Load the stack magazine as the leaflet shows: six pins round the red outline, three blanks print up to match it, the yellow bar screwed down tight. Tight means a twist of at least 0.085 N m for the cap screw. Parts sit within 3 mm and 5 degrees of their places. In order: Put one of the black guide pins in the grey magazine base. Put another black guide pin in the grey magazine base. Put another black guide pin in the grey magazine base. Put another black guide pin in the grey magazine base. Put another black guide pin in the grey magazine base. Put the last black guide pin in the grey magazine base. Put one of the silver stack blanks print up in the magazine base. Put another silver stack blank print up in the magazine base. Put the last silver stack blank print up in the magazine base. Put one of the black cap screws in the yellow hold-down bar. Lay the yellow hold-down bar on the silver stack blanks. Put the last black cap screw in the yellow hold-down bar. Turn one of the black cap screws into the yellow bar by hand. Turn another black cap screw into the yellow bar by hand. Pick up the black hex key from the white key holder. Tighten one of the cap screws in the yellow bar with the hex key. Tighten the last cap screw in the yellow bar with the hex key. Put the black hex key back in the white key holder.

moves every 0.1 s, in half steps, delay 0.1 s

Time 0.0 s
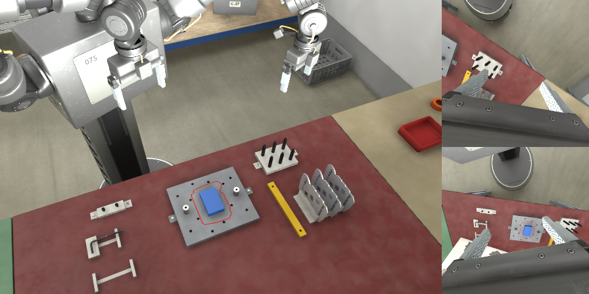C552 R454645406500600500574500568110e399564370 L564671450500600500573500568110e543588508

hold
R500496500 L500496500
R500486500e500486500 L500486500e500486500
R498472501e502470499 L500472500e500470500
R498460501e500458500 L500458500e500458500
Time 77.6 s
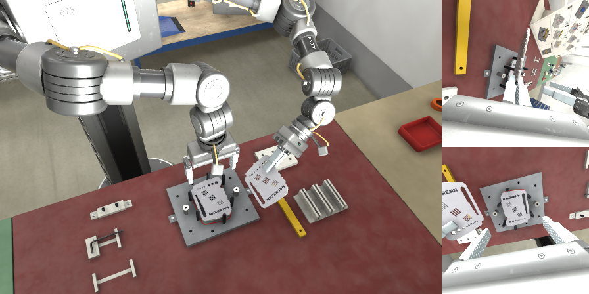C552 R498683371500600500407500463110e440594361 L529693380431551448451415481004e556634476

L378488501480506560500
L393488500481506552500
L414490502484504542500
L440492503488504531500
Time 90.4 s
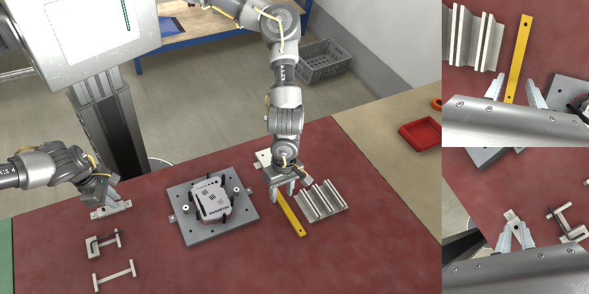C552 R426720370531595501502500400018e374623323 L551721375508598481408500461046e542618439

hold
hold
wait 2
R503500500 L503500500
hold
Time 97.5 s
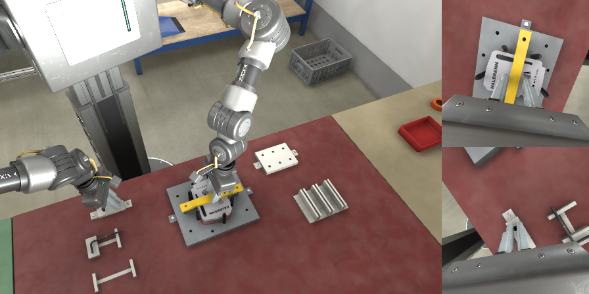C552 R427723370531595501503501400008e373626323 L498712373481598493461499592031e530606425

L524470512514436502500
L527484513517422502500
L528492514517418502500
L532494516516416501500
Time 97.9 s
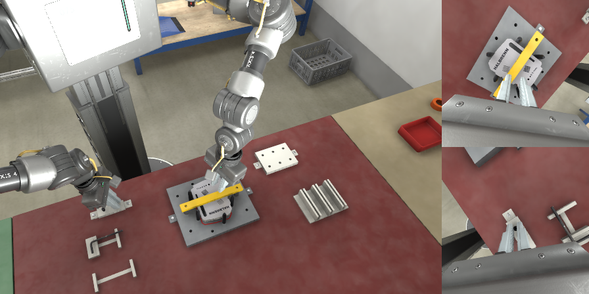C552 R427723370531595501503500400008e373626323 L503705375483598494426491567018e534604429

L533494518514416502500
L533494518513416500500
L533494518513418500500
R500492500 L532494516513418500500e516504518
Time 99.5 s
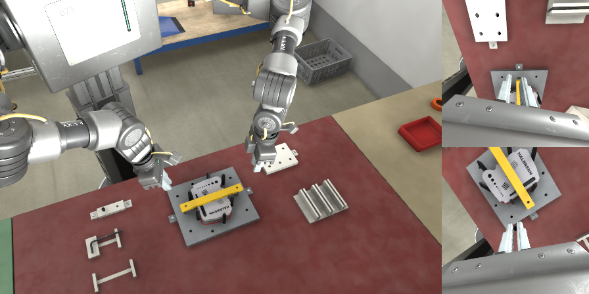C552 R473703375530595501503500400008e418605338 L531699389493600498527499404018e548608447

R634498513 L535494517506416498500e505490514
R631502512 L532496516506416498500e507494512
R626500511 L532492516506416498500e506484511
R609506509 L532492516503416498500e509486516
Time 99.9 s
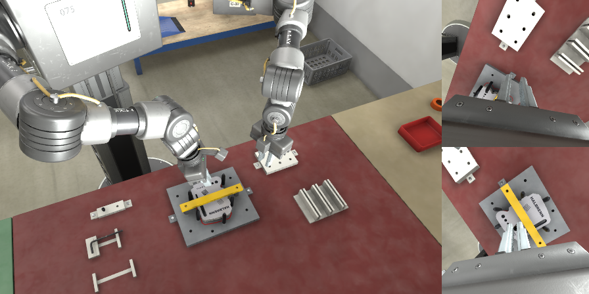C552 R499703377530595501503500400008e432607349 L538698393496600499573502432018e550606449

R582518506 L532492516503416498500e510494517
R551528505 L530496517503418498500e508492514
R522528499 L531494515503422498500e507490512
R504520495 L524494509502436496500e504500509
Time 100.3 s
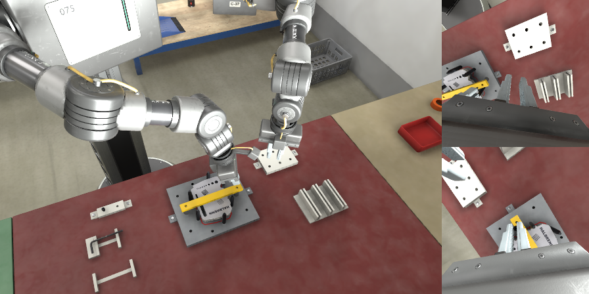C552 R518706380530595501503500400008e444613363 L546697397498600499600502494018e552603453

R498512497 L515496506502454496500e502504506
L508496504502476499500e502494503
L505496504500490500500e501492502
hold
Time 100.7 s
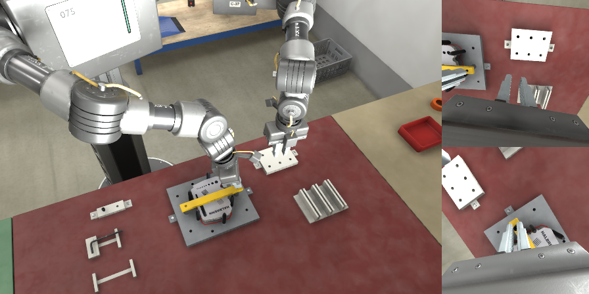C552 R517709379531595501503500400008e443614363 L549696398500600500597500523018e552604454

hold
L499500498
hold
hold
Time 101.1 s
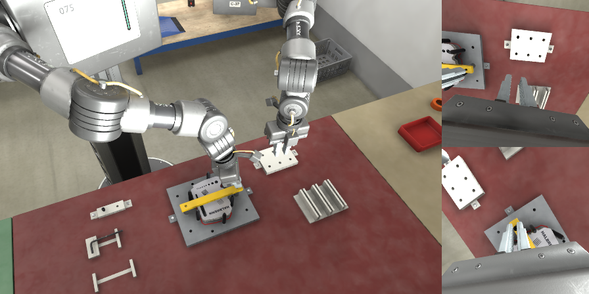C552 R518709379531595501503500400008e443614363 L549696398500600500597500524018e552603454

hold
hold
R500504500
R500508497
R502510499
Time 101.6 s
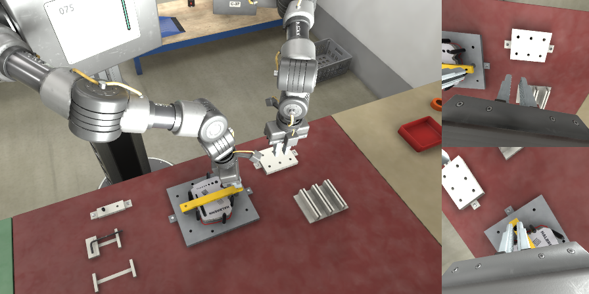C552 R518709379531595501503500400008e444615364 L549696398500600500597500524018e552603454

R500510500
R498510501
R498508501
R500508500
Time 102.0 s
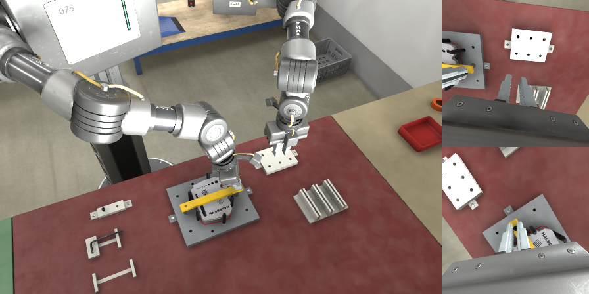C552 R518711379531595501503500400008e444616364 L549696398500600500597500524018e552603454

R500508500
R500506500
R500504500
R500500500
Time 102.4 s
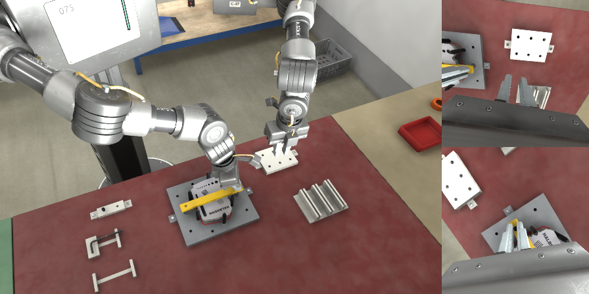C552 R518713379531595501503500400009e444617364 L549696398500600500597500524018e552603454

hold
hold
hold
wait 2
R499500498500500500510
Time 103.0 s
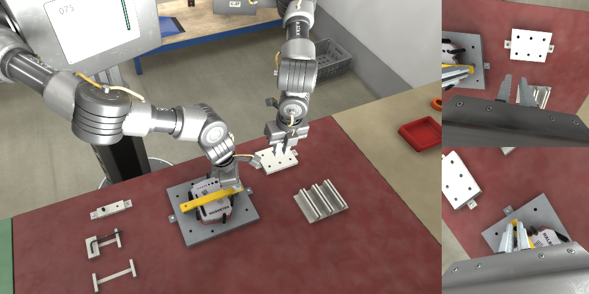C552 R518713379531595501503500400008e444617364 L549696398500600500597500524018e552603454

hold
hold
hold
hold
hold
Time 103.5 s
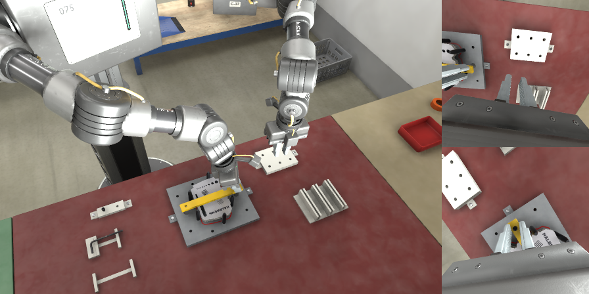C552 R518713379531595501503500400018e444617364 L549696398500600500597500524018e552603454

R501498502
R500486500
R497472500
R470460497500492503500
R435454493495482506500
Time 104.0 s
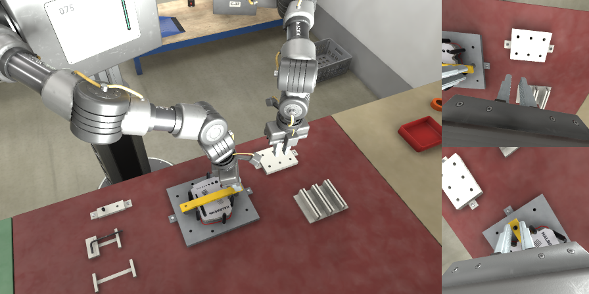C552 R518710379531595501503500400018e443615363 L549696398500600500597500524018e552603454

R398468491493472510500
R372492488490464513500
R358506486491460514500
R359508488492460516500
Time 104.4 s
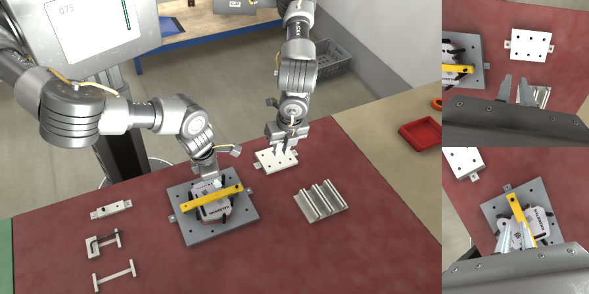C552 R498704377525597500521495402018e435605352 L549696398500600500597500524018e552603454

R357510489492460516500e445470453
R359510488494460515500
R356510487495460516500
R354510489496460515500
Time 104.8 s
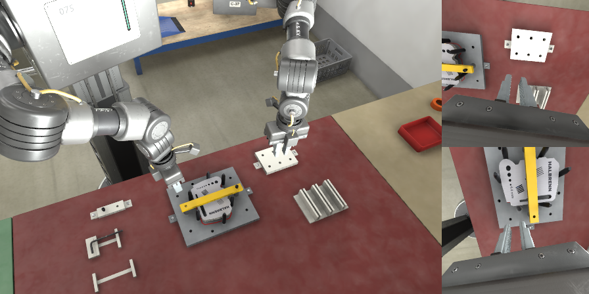C552 R465706374514599500552493415018e420599339 L549696398500600500597500524018e552603454

R356512487498460517500e432512456
R362514485499460516500e424528454
R376522485500466513500e421544457
R395534483499476508500e421554464
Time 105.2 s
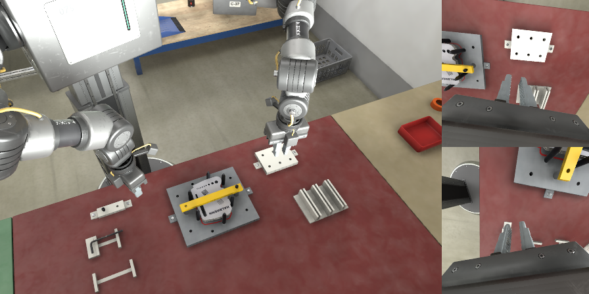C552 R436709371503600501575498434018e404604330 L549696398500600500597500524018e552603454

R417544482499488506500e424568472
R432550483e428564476
R452542486
R472528489
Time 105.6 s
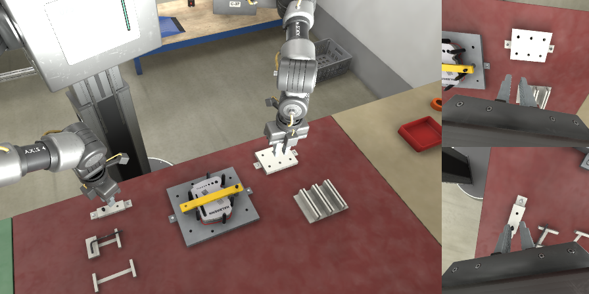C552 R420717368500600501580500440018e392614325 L549696398500600500597500524018e552603454

R485516494
hold
hold
hold
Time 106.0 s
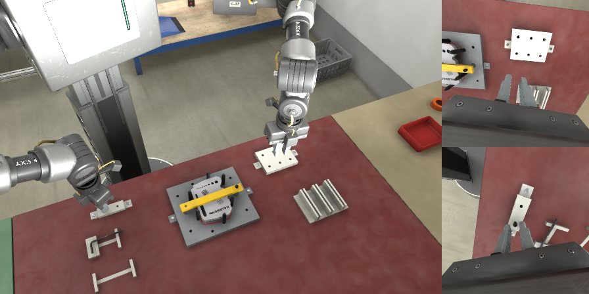C552 R416721367500600500580500440018e387618324 L549696398500600500597500524018e552603454

hold
R498506501
R500514503
R501516502
